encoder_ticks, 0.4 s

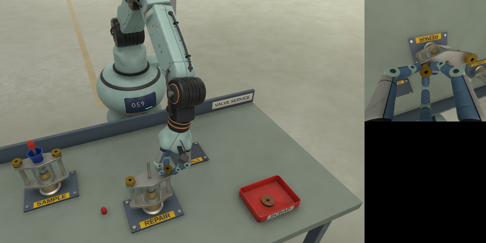R joints 1 44 77 -15 55 138, 601 -61 966, 0 -22 -98, -64 -75 17, 23, tips 0 -18 146, 18 10 147, -16 10 146. Torso joints 315. Base. Camera 1126 -243 1566, -73 31 -61, 40 92 0
2054,2550,2922,1872,2674,3623,23,0,-18,146,18,10,147,-16,10,146,315,0,0,2048

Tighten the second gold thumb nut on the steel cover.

2054,2552,2921,1868,2675,3897,8,0,-10,142,4,4,140,-6,1,140,315,0,0,2048
